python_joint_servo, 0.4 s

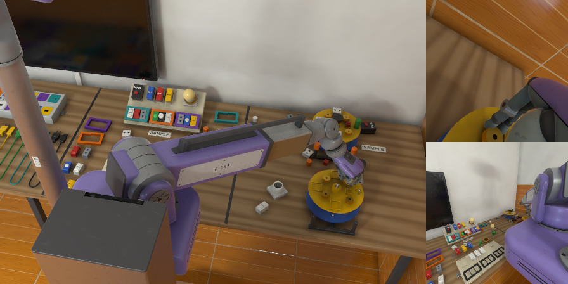R joints 48 75 138 -36 -60 75, 435 -553 101, 2 1 -100, -30 -95 -1, 15, tips 15 32 122, 24 60 122, 7 64 123, -8 28 65, -17 31 57. Torso joints 702. Base. Camera -623 -305 1312, 68 13 -72, 19 -98 0
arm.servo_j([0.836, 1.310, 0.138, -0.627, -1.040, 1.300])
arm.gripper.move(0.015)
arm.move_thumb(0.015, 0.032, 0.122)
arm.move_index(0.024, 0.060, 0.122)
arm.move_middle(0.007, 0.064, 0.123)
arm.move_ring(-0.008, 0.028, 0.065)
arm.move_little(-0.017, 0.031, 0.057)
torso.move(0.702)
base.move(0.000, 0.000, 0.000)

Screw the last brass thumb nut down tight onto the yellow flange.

arm.servo_j([0.807, 1.345, 0.239, -0.564, -1.664, 2.102])
arm.gripper.move(0.000)
arm.move_thumb(0.017, 0.050, 0.114)
arm.move_index(0.022, 0.050, 0.120)
arm.move_middle(0.006, 0.052, 0.118)
arm.move_ring(-0.008, 0.029, 0.064)
arm.move_little(-0.016, 0.030, 0.057)
